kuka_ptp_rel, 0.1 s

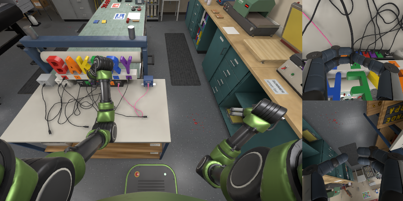R joints 43 7 135 -11 -104 -120, 423 -486 155, 49 11 -86, 11 98 19, 18, tips 0 -18 130, 12 17 130, -12 17 130. L joints 2 30 100 -49 -106 -111, 639 339 162, 23 13 -96, -3 99 13, 2, tips 0 8 125, 12 -10 130, -12 -11 131. Torso joints 565. Base. Head 0 55. Camera 106 -1 740, 57 0 -82, 0 -100 0

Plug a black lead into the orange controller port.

R: GRIP(18.0)
L: PTP_REL {A1 0.21, A2 1.84, A3 -6.80, A4 2.05, A5 1.42, A6 1.08}
L: GRIP(0.0)
